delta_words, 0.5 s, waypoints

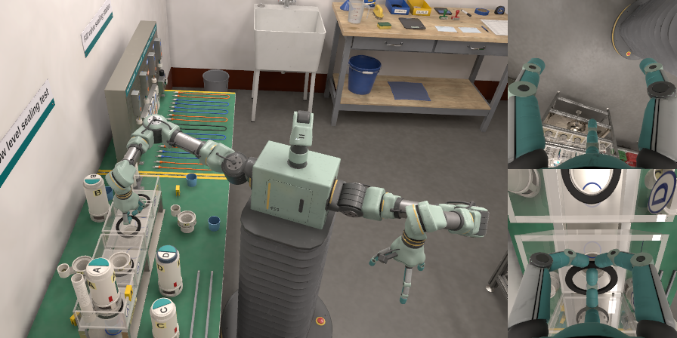R -419 1269 1252, 0 98 22, 86 11 -50, 13, tips 0 -14 132, 11 6 132, -14 7 133. L 471 1058 835, 0 100 0, -81 0 58, 142, tips 0 82 147, 71 -41 147, -71 -41 147. Base. Camera 1447, 3 63 78, 100 -5 0

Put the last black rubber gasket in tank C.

R down 16 tipaway 0 close 13t500501499i496501498m506496495 L right 0 tipaway 0 B500500500
